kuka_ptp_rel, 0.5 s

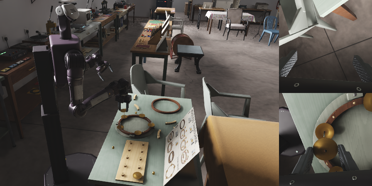R joints -6 6 -18 115 13 -107 136, 392 -153 106, 0 0 -100, 76 -65 0, 48. L joints -21 -6 16 137 -2 -87 -79, 399 320 194, 46 13 -88, -78 -41 -47, 110. Torso joints 827. Base. Camera -60 -1523 973, 35 82 -45, 93 -37 3

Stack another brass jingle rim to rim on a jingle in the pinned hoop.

R: PTP_REL {A1 1.17, A2 -1.09, A3 -1.57, A4 -5.56, A5 0.43, A6 4.28, A7 0.69}
R: GRIP(38.4)
L: PTP_REL {A1 -0.07, A2 -0.04, A3 0.01, A4 0.07, A5 0.00, A6 0.03, A7 -0.02}
